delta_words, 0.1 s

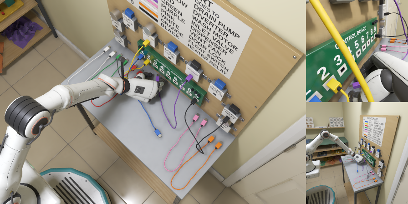R -8 1337 678, 29 71 65, 90 4 -44, 19, tips 21 38 176, 21 95 178, 9 62 105, -14 57 94, -30 55 85. Base. Camera 1368, -1 92 38, 100 1 0

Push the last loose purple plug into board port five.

R left 6 up 1 ccw 1 close 1t500501500i500500500m500500500r500500500l500500500 B500500500
